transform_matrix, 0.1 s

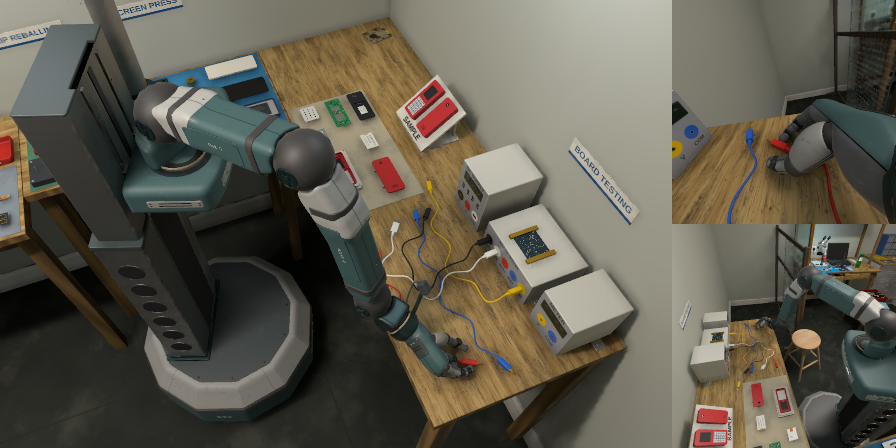R 641 -355 813, 82 12 -57, 13 -99 -3, 16, tips 15 25 125, 15 69 126, 7 44 75. Base. Camera 395 -763 1908, -1 56 -83, 100 -1 -2
matrix: 0.565 0.126 0.816 0.641 0.047 -0.992 0.121 -0.355 0.824 -0.030 -0.566 0.813; gripper: 0.016; thumb: 0.015 0.025 0.125; index: 0.015 0.069 0.126; middle: 0.007 0.044 0.075
base: 0.000 0.000 0.000

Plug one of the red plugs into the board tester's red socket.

matrix: 0.567 0.127 0.814 0.641 0.045 -0.991 0.123 -0.354 0.823 -0.033 -0.567 0.812; thumb: 0.015 0.026 0.125; index: 0.015 0.068 0.126
